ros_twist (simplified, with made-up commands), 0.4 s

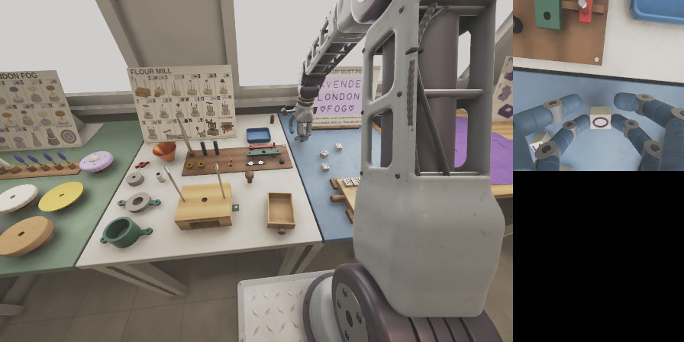R 915 -61 45, 0 0 -100, 99 12 0, 33, tips 18 -25 130, 18 24 131, -18 22 147, -18 -18 147. Base. Camera 322 182 489, 67 -7 -73, -10 -99 0

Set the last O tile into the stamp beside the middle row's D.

twist: {linear: {x: -0.179, y: -0.082, z: 0.073}, angular: {x: 0.00, y: -0.01, z: -0.07}}
gripper: {position: 0.033}
thumb: {thumb_x: 0.000, thumb_y: 0.000, thumb_z: 0.000}
index: {index_x: 0.000, index_y: 0.000, index_z: 0.000}
middle: {middle_x: 0.000, middle_y: 0.000, middle_z: 0.000}
ring: {ring_x: 0.000, ring_y: 0.000, ring_z: 0.000}
cmd_vel: {linear: {x: 0.000, y: 0.000}, angular: {z: 0.000}}
